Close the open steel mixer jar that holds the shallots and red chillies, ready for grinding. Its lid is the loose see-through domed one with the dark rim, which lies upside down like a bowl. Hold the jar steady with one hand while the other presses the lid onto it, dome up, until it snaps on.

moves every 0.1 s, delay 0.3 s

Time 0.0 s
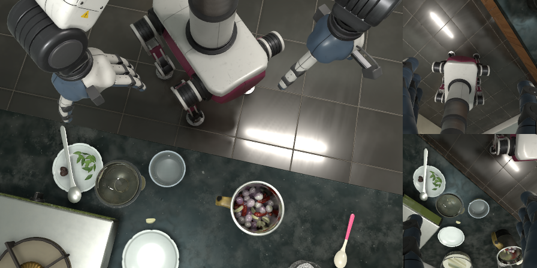C578 R454657303500600500583500555126t500425645i523574647m500574647r477574647e502560352 L557662322500600500417500445126t500576645i523426647m500426647r477426647e600582386

hold
Ri500503499r500503499
Ri500511495r500511495
Ri500517491r500517491
Ri500519489r500519489
Ri500514491r500514491
Ri500512491r500512491
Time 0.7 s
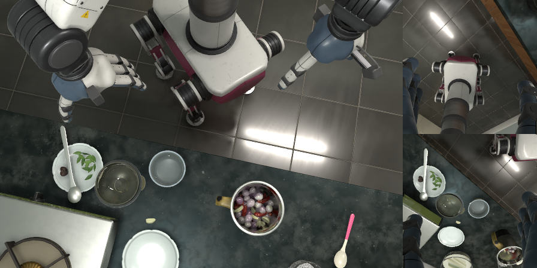C578 R454657303500600500583500555126t500425645i523579644m500574647r477579644e502560352 L557662322500600500417500445126t500576645i523426647m500426647r477426647e600582386

Ri500509493r500509493
hold
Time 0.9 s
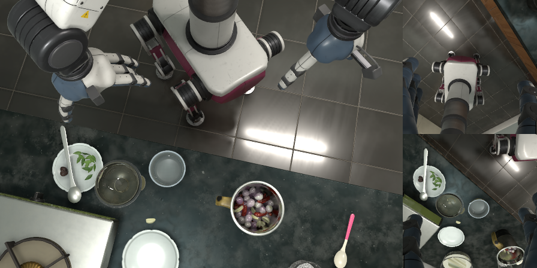C578 R454657303500600500583500555126t500425645i523591638m500574647r477591638e502560352 L557662322500600500417500445126t500576645i523426647m500426647r477426647e600582386

Ri500504497r500504497
Li500498499r500498499
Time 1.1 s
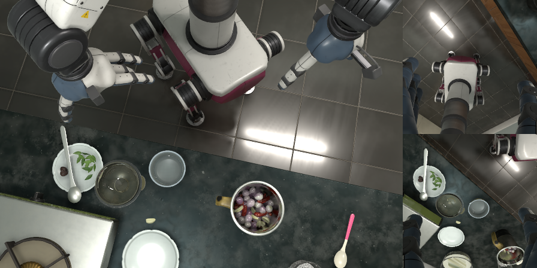C578 R454657303500600500583500555126t500424645i523597633m500574647r477597633e502560352 L557662322500600500417500445126t500576645i523426647m500426647r477426647e600582386

Li500490495r500490495
Li500486493r500486493
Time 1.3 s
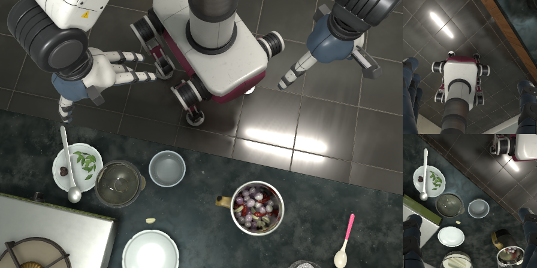C578 R454657303500600500583500555126t500424645i523602629m500574647r477602629e502560352 L557662322500600500417500445126t500576645i523426647m500426647r477426647e600582386

Li500480489r500480489
Li500484491r500484491
Li500487491r500487491
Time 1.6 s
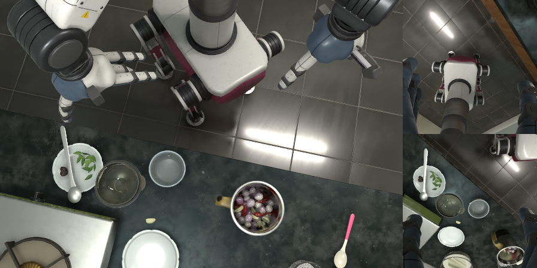C578 R454657303500600500583500555126t500424645i523603629m500574647r477603629e502560352 L557662322500600500417500445126t500576645i523421644m500426647r477421644e600582386

Li500491492r500491492
hold
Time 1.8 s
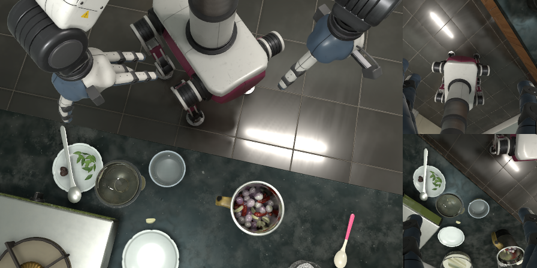C578 R454657303500600500583500555126t500424645i523603629m500574647r477603629e502560352 L557662322500600500417500445126t500576645i523409638m500426647r477409638e600582386

Rt500501500m500499500
R500501499501501498500t500503501m500496501
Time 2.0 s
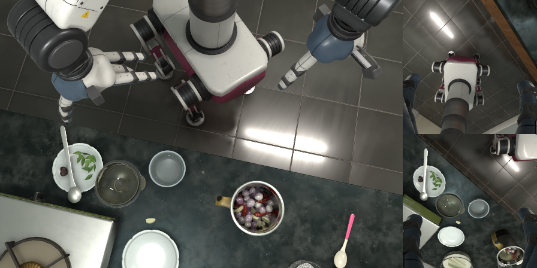C578 R454657303500600500583500555126t500424645i523603629m500574647r477603629e502560352 L557662322500600500417500445126t500576645i523402633m500426647r477402633e600582386

R500504497503502494500t500511504i500496503m500483505r500496503 Li500499500r500499500
R499507494504503490500t500504501i500499500m500494502r500499500
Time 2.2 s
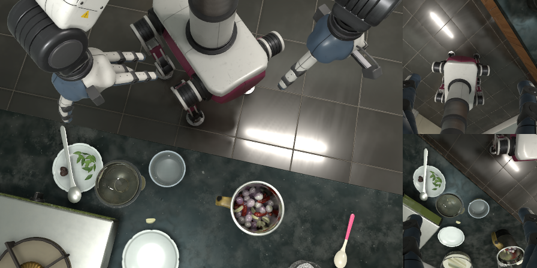C578 R454657303500600500583500555126t500424645i523603629m500574647r477603629e502560352 L557662322500600500417500445126t500576645i523399630m500426647r477399630e600582386

R498509491506504487500t500511503i500496503m500484504r500496503
R498510490507505485500t500499499i500502498m500503499r500502498
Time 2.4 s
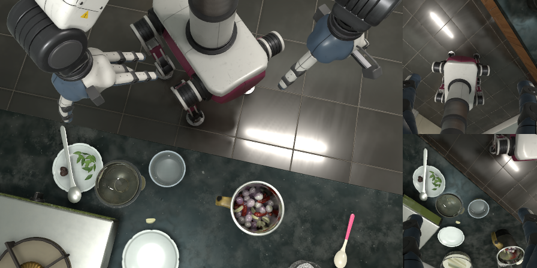C578 R454657302502600501584498554126t500426645i523603629m500571647r477603629e500559350 L557662323500600500417500445126t500576645i523398629m500426647r477398629e600582386

R498510490507507484500t500505501i500499501m500491501r500499501
R498511490507508484500t500498499i500502499m500505498r500502499
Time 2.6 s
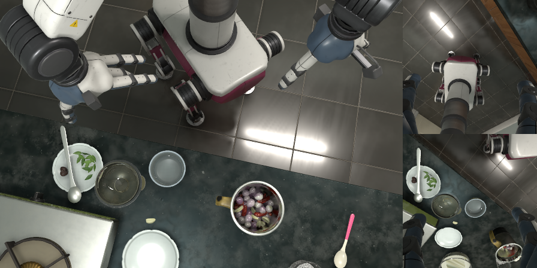C578 R454659301510599505585489552115t500431647i523600631m500563650r477600631e493559344 L557662322500600500417500445126t500576645i523397629m500426647r477397629e600582386

R498511491507509485500t500495497i500502498m500510496r500502498
R499511491507510485500t500494497m500512496
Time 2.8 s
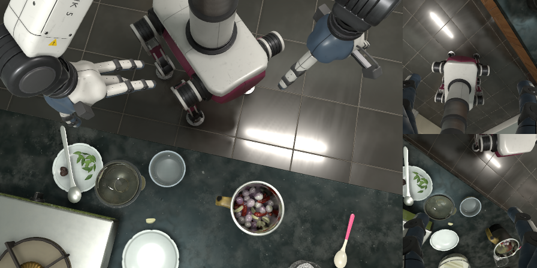C578 R454661299522597510585476548110t500433648i523600631m500561651r477600631e486560338 L557662322500600500417500445126t500576645i523397629m500426647r477397629e600582386

R499511491507511485500
R498511492507512486500
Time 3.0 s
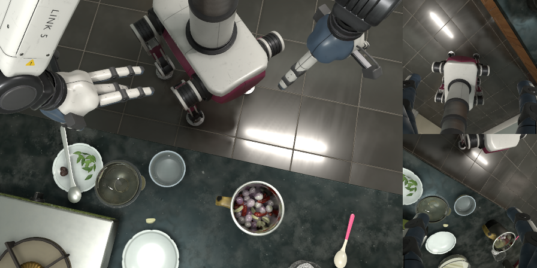C578 R454663297533593513584464541109t500433648i523601630m500560650r477601630e478561332 L557662322500600500417500445126t500576645i523397629m500426647r477397629e600582386

R498511492507513487500i500502498r500502498e467513483
R499510492507513488500i500502498r500502498e469513485
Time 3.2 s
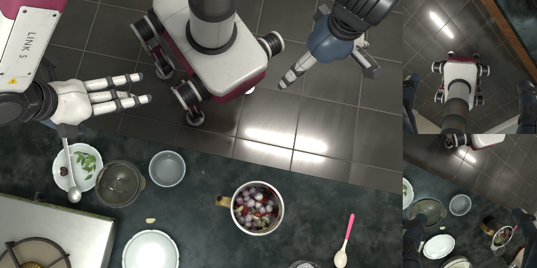C578 R454666295544588516582453532121t500429645i523600632m500568647r477600632e471564327 L557662322500600500417500445126t500576645i523397629m500426647r477397629e600582386

R499510493508513489500e472514486
R498510493508514489500i500505496r500505496
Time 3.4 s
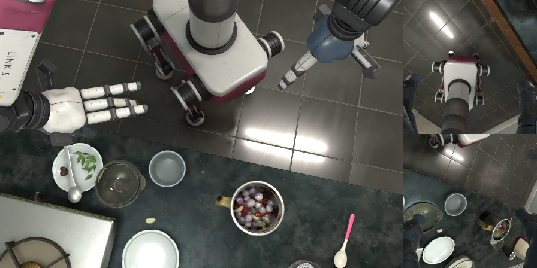C578 R454668293554582516580443522124t500429645i523598633m500570647r477598633e464567323 L557662322500600500417500445126t500576645i523397629m500426647r477397629e600582386

R498511494507515490500
R499510494507515491500
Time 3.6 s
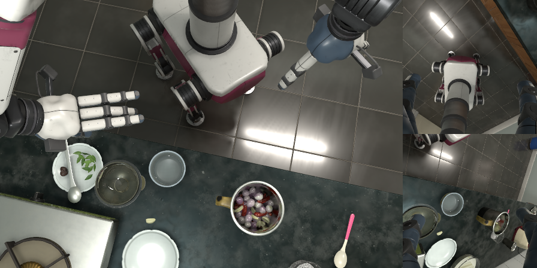C578 R454670292563577515576436511124t500428645i523597634m500570647r477597634e458570319 L557662322500600500417500445126t500576645i523397629m500426647r477397629e600581386

R499510494507516491500
R498510494508516491500i500502498r500502498
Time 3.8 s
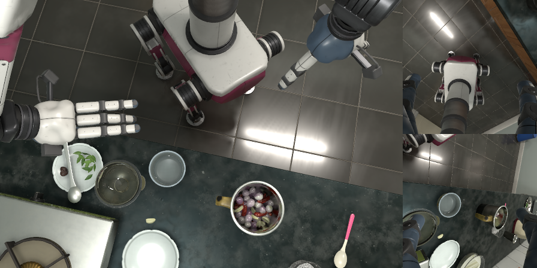C578 R453672290570571513571430499125t500428645i523598633m500570647r477598633e453573317 L557662322500600500417500445126t500576645i523397629m500426647r477397629e600582386

R498510495508516492500
R499510495508516493500
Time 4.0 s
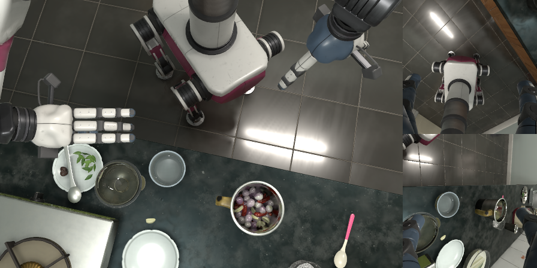C578 R453674289575565508566426487125t500428645i523601631m500570647r477601631e449576315 L557662322500600500417500445126t500576645i523397629m500426647r477397629e600582386

R499509496508516493500i500502498r500502498
R498509496508516493500
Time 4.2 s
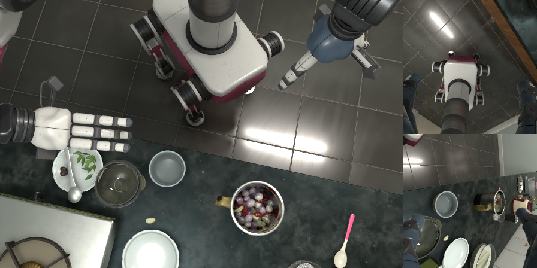C578 R453676287580560503559423475125t500428645i523601630m500570647r477601630e446579314 L557662322500600500417500445126t500576645i523397629m500426647r477397629e600582386

R498509496508517494500i500503497r500503497
R499509496509517495500
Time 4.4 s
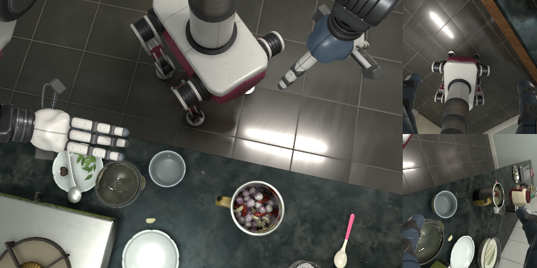C578 R453678286583556497551422464125t500428645i523601631m500570647r477601631e443581313 L557662322500600500417500445126t500576645i523397629m500426647r477397629e600582386

R499509496509516495500e489506500
R499509497509516495500
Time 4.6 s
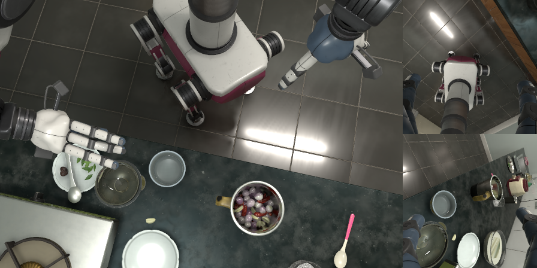C578 R453680285585552490542422453125t500428645i523600631m500570647r477600631e440583312 L557662322500600500417500445126t500576645i523397629m500426647r477397629e600582386

R498509497509517495500
R498509497509517496500
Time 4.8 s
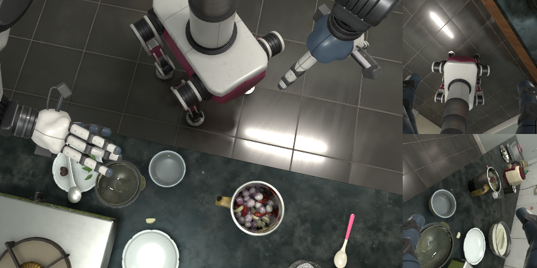C578 R452681284585550483533425443125t500428645i523601631m500570647r477601631e438584312 L557662322500600500417500445126t500576645i523397629m500426647r477397629e600582386

R498509497509517496500
R498508497509516496500
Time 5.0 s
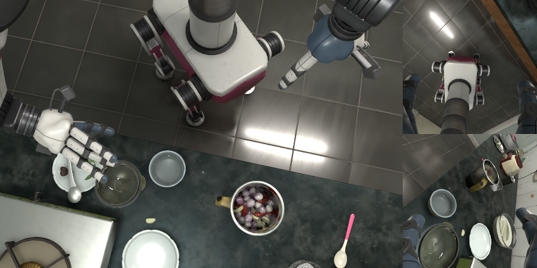C578 R452683283585548477523428435125t500428645i523600631m500570647r477600631e436585312 L557662322500600500417500445126t500576645i523397629m500426647r477397629e600582386

R498508497509516496500
R498509498509517497500
